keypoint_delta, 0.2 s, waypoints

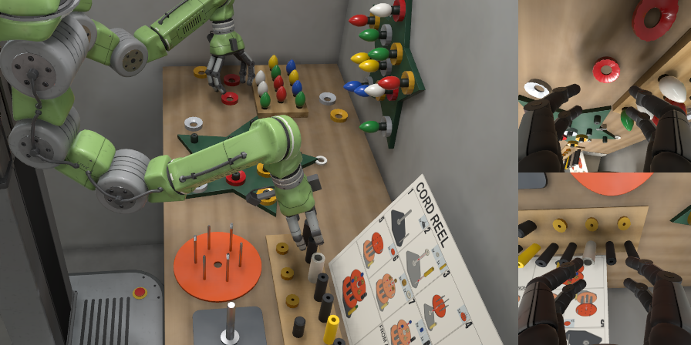R 150 907 833, 34 94 4, -12 0 99, 61, tips 18 -38 147, 18 38 147, -18 38 147, -18 -38 146. L -18 971 1429, 20 94 -29, 83 0 56, 70, tips 18 43 147, 18 -43 147, -18 -43 147, -18 43 147. Base. Camera 1879, 4 67 74, 100 -6 0

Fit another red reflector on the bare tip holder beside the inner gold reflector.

R500500500500500496499500505t500500500i500500500m500500500r500500500 L499513504503501505496502500t500500499i500500499m500500500r500500500 B500500500
